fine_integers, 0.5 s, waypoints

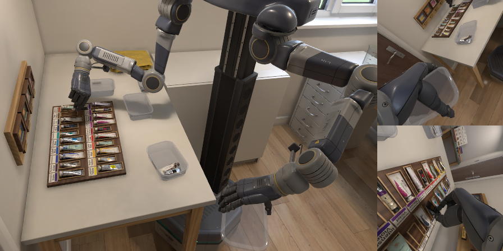R 469 -360 85, 48 -14 -87, 31 95 2, 1, tips 15 36 124, 16 59 125, 6 45 63, -10 43 56, -22 42 51. L 424 419 153, 0 0 -100, -50 87 0, 96, tips 16 17 121, 21 -113 120, 4 -108 124, -12 -110 121, -28 -104 102. Base. Camera 919 578 804, -61 -48 -63, -67 74 9
46882,-36029,8495,4181,25903,-859,69,1457,3622,12405,1571,5899,12514,621,4484,6299,-1012,4262,5620,-2186,4176,5133,42442,41857,15308,-8083,30344,-2,9600,1615,1655,12118,2142,-11303,12037,429,-10770,12407,-1183,-10998,12087,-2769,-10444,10216,0,0,0

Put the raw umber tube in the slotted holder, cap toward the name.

48724,-43233,5479,7323,25058,-1847,0,1567,4423,12218,1678,5112,12276,610,4496,6338,-1022,4277,5588,-2155,4151,5184,42436,41898,15302,-7896,30396,-54,9600,1107,-1541,12417,2095,-8003,12739,435,-9563,12523,-1040,-9396,12489,-2803,-10292,10340,-17,2,-1
